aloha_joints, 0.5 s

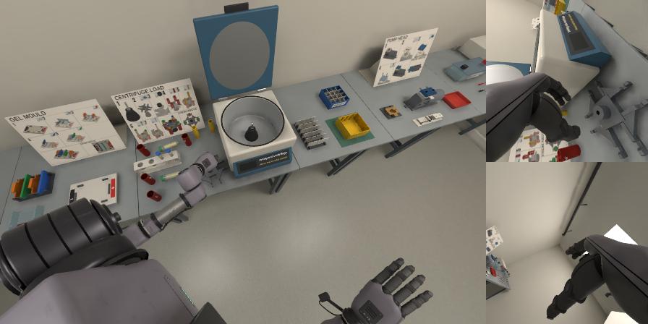R joints -34 17 140 91 20 -114, 414 -301 393, 87 -42 -24, 41 37 83, 96, tips 15 -12 123, 26 105 124, 5 106 125, -16 106 122, -40 102 103. L joints -26 16 109 -20 -43 -1, 352 424 145, 11 56 -82, -98 20 0, 52, tips 15 -13 124, 24 -80 125, 5 -80 125, -11 -40 66, -27 -38 60. Torso joints 619. Base. Camera 205 42 930, 32 29 -90, 68 -73 0
[-0.461, 0.275, 1.903, -0.356, -0.749, -0.020, 0.54, 0.015, -0.013, 0.124, 0.024, -0.080, 0.125, 0.005, -0.080, 0.125, -0.011, -0.040, 0.066, -0.027, -0.038, 0.060, -0.600, 0.299, 2.450, 1.595, 0.347, -1.997, 1.00, 0.015, -0.012, 0.123, 0.026, 0.105, 0.124, 0.005, 0.106, 0.125, -0.016, 0.106, 0.122, -0.040, 0.102, 0.103, 0.619, 0.000, 0.000, 0.000]

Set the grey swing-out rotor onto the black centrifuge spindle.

[-0.418, 0.217, 1.720, -0.451, -0.605, 0.036, 0.54, 0.015, -0.013, 0.124, 0.023, -0.081, 0.125, 0.005, -0.079, 0.125, -0.011, -0.040, 0.066, -0.027, -0.038, 0.060, -0.600, 0.298, 2.449, 1.593, 0.347, -1.995, 1.00, 0.015, -0.012, 0.123, 0.026, 0.105, 0.124, 0.005, 0.106, 0.125, -0.016, 0.106, 0.122, -0.040, 0.102, 0.103, 0.619, 0.000, 0.000, 0.000]
